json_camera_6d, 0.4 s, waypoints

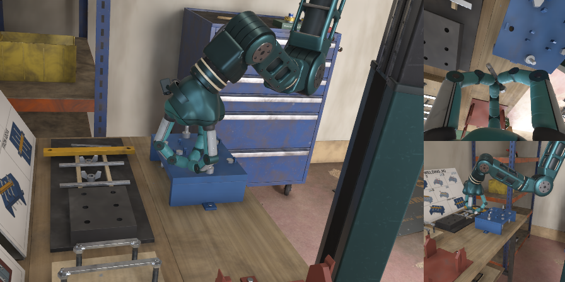R -41 46 740, -13 91 39, 98 6 18, 7, tips 0 -8 136, 13 8 136, -10 6 136. Base. Camera 442, 13 -91 -40
{"arm": {"position": [-0.041, 0.046, 0.740], "rotation": [-0.142, -0.408, 0.902, 0.981, 0.060, 0.182], "gripper": 0.007, "thumb": [0.000, -0.008, 0.136], "index": [0.013, 0.008, 0.136], "middle": [-0.010, 0.006, 0.136]}, "base": [0.000, 0.000, 0.000]}

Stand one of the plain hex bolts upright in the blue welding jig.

{"arm": {"position": [-0.043, 0.046, 0.780], "rotation": [-0.017, -0.405, 0.914, 0.992, 0.110, 0.067], "gripper": 0.003, "thumb": [0.000, -0.008, 0.135], "index": [0.011, 0.006, 0.135], "middle": [-0.009, 0.006, 0.135]}, "base": [0.000, 0.000, 0.000]}
